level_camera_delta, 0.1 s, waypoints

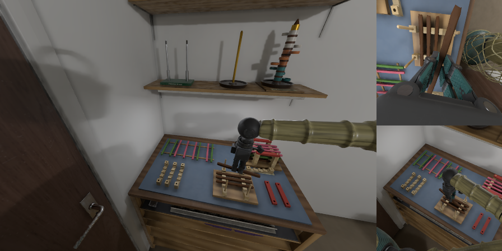R 244 495 429, 0 100 1, -39 1 -92, 13. Base. Camera 694, 0 51 86, 100 0 0

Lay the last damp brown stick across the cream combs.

R507521484499478500499 B500500500
